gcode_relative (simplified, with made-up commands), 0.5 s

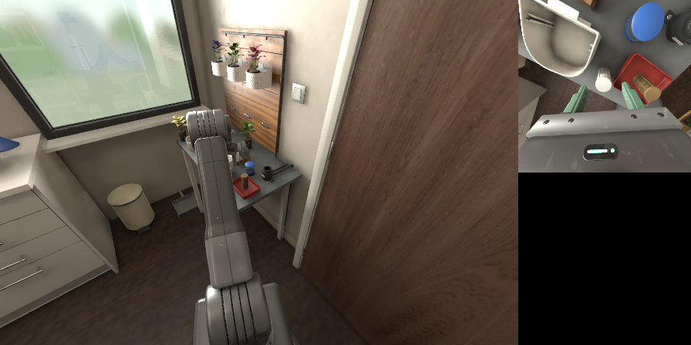R 761 -17 123, 0 0 -100, -47 -89 0, 64. Camera -82 -17 715, 77 -15 -62, -20 -98 0

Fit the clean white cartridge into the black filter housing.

G91 G1 X-1.2 Y3.7 Z-23.2 A-0.1 B0.0 C-13.0 S54.2
